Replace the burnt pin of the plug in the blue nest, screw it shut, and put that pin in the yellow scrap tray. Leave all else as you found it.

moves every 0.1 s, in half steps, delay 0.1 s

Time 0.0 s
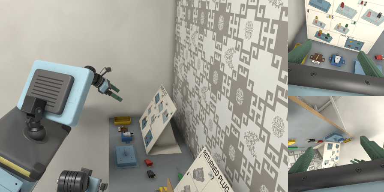C521 R454666460505559580403483519110e438695372 L468638613573564524523510403110e360634622

hold
R500496500 L500496500
R500488500e497482493 L500488500e495484498
R500476500e493466488 L498476501e492468497
R500466500e491456488 L497464499e493460499
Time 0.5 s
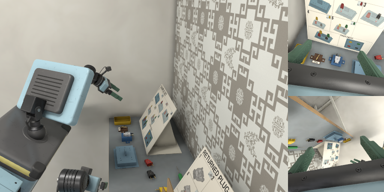C521 R454664460505559580403483519110e439693371 L468636613573564524523510403110e359633622

R498458501e494450491 L499456498e497456499
R500448500499500498500e500444494 L500448500499500498500e500456500
R500448500e499446496 L498450501e501458502
R498452501e494450496 L498452501e501456502
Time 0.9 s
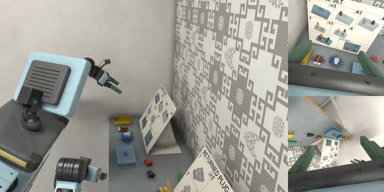C521 R454652460506559580403484519110e438679369 L467624613574563523523509403110e359621621

R498456501e491452495 L500456500e501456502
R500458500e491452493 L500458500e501458502
R502458499e491454495 L500456500e501460502
R499460498e490456496 L500458500e499460503
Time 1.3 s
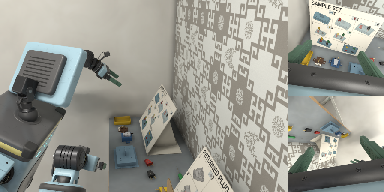C521 R454642460505559580403484519110e436668368 L467614613574563523523509403110e359612622

R498458501e488456496 L498460501e499460503
R500456500e488452496 L498456501501500497500e498458505
R500456500501500497500e485450495 L500456500e498458505
R500458500e483452496 L499460498e500458504
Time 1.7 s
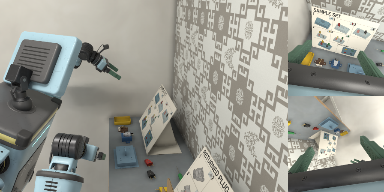C521 R454634460506559580403484519110e434660368 L467606613574562524523509403110e359605623

R500458500500500500500e483450496 L497458499e500458506
R498458501e481448497 L498456501e500458506
R498460501e480450497 L501458502e503458507
R500462500e477450496 L502462499e505460507
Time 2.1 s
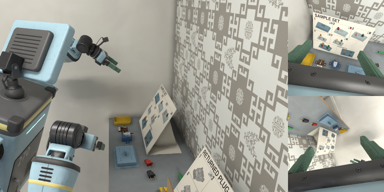C521 R454624460506559581403485518110e431649367 L466596613575562524523509403110e359595624

R502466499e475452497 L502466499e506462509
R502476499499500503500e469458497 L504476499501500502500e506468510
R502488499e471470499 L504488500499500503500e507476508
R504502500501500502500e484488498 L507502501499500503500e506488504
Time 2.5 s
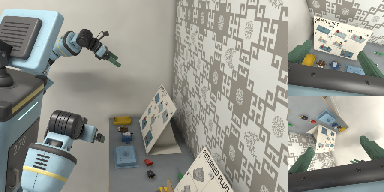C521 R454618460505559580403484518110e425638366 L467589613574563524523509403110e360587626

L506508500
R500500500501500502500
hold
hold
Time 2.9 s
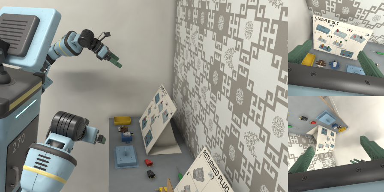C521 R454619460504559581403482518110e423637366 L468591613573564523523509403110e361586626

R500496500
hold
L504496500
L509494501500500496500
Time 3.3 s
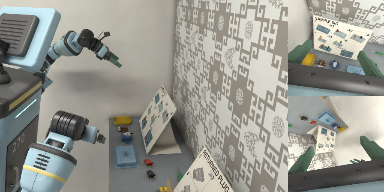C521 R454619460504559581403482518110e423637366 L468590613573564523523509403110e361586626

L513496501501498493500
L518494501500498489500
L522492502499498487500
L526490500498498486500
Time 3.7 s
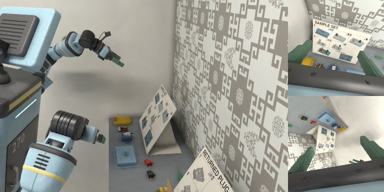C521 R454619460504559581403482518110e423637366 L472589614577558525525508403110e363587627

L530488499500500483500
L534486499501500480500
L536484498499500477500
L539482495498500475500
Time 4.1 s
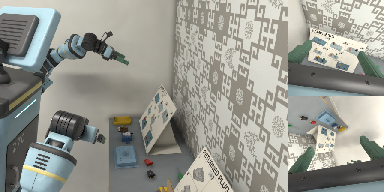C521 R454619460504559581403482518110e423637366 L478587614584548525526505404110e366590628

L541480490498502475500
L542480487498504473500
L542480485497504471500
L541478479498506468500
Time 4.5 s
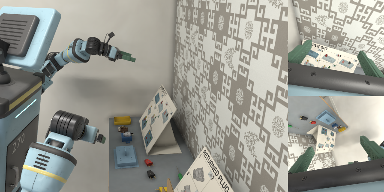C521 R454618460505559581403482518110e423637366 L489583611593529523524497403110e372597629

L541476473498510468500
L539476467498512468500
L534480462496514469500
L530490458497516471500
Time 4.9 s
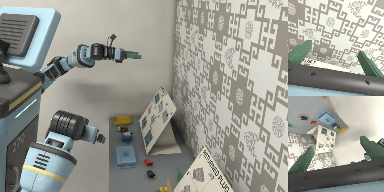C521 R454618460505559581403482518110e423637366 L497579606598508515516492402110e377601629

L529496454498516473500
L526500446498520473500
L521502440497522475500
L516506433497524477500
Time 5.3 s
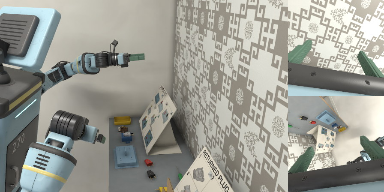C521 R454618460505559581403482518110e423637366 L503578593599486499498488401110e384610628

L512512428500528478500
L507520422501530480500e526544490
L501526418502532484500e525544488
L495532412503532486500e524544486
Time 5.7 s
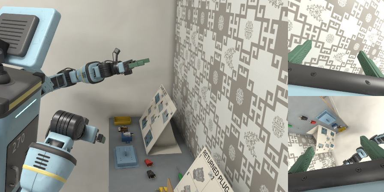C521 R454618460505559581403482518110e423637366 L505582578594473481477489403110e389617627

L491540409504534490500e524548484
L486546406507536491500e521546483
L482556408509534494500e519544482
L477560406510534498500e517544483
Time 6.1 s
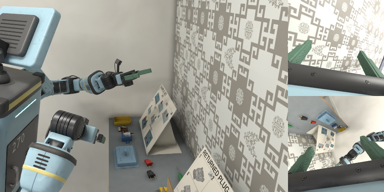C521 R454618460505559581403482518110e423637366 L503591557584468456452496412110e394627623

L474566407512534502500
L472574410515532505500
L470576415516530507500e514544475
L469582418516528509500e511546474
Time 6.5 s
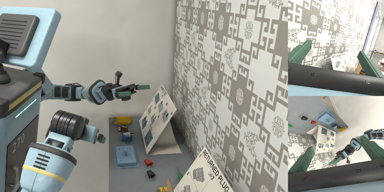C521 R454618460505559581403482518110e423637366 L497609535569476432430502429110e399639617

L469586424517526510500e510546472
L469588428520522511500e509542473
L471588434520520513500e509540473
L472586440521516515500e506538472
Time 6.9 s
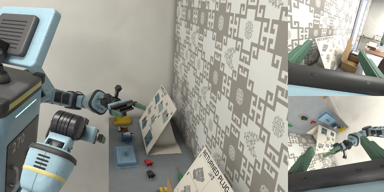C521 R454618460505559581403482518110e423637366 L491626520558490419419504441110e400647613

L475586448521512515500e504538473
L477584453521510515500e504534473
L479584459521508515500e501534471
L481576464520504513500e501530471
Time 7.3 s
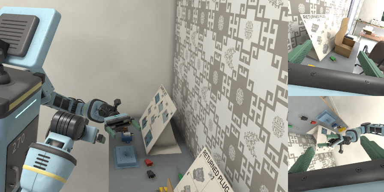C521 R454618460505559581403482518110e423637366 L485647507550512414413502450110e401657605

L483574468520500513500e500530472
L487568473520498513500e500528472
L489562478519498514500e500526474
L491558482516496513500e498524475
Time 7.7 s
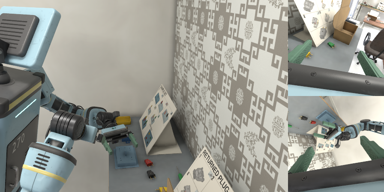C521 R454618460505559581403482518110e423637366 L482660501548527417413501450110e401662600

L492554486515494511500e497524475
L494546490514492509500
L494544491514492509500
L497538493512492508500
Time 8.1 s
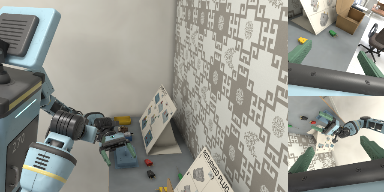C521 R454618460505559581403482518110e423637366 L480673498549542424416499445110e401668594

L498532494511492506500
L499528496509492505500
L499522496508492503500
L499520498506494504500
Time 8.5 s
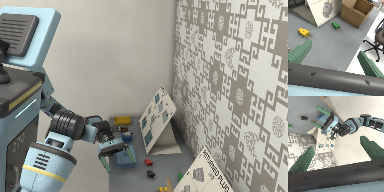C521 R454618460505559581403482518110e423637366 L479679497552549430420500440110e400671590

L499516498506496504500
L500512500505496502500
L500506500503496501500
L500504500
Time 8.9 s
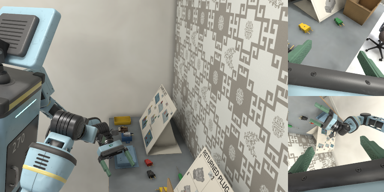C521 R454618460505559581403482518110e423637366 L479682497553553434422500438110e399673588

hold
hold
R519516520494502511493 L500500500500500500474
R538534541489506522484 L500500500500500500460
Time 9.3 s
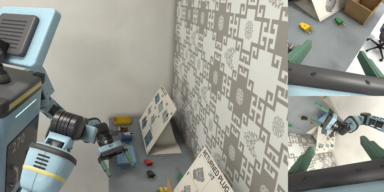C521 R456620462503561580404480519109e425637368 L479682497553553434422500438105e399673588

R548552554483508528500 L501500502500500500460
R548564556477508529490 L500500500500500500460
R546572555473510528500 L500500500500500500460
R544580549469512525490 L500500500500500500470
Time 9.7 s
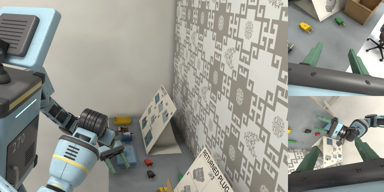C521 R466633474493572569412463530085e435635382 L479683497553553434422500438047e399673588

R544586540463514521500
R547588531459516516490
R551590519455520512500
R556592501448524506489
